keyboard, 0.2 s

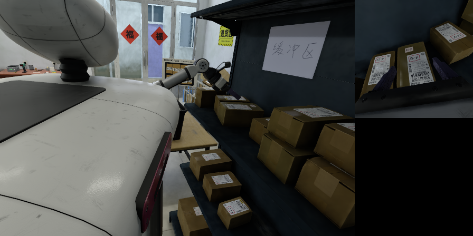R 299 235 901, 82 58 2, 2 0 -100, 96. Base. Camera 901, 2 39 92, 100 -5 0

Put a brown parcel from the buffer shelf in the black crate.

> d39 f8 w4
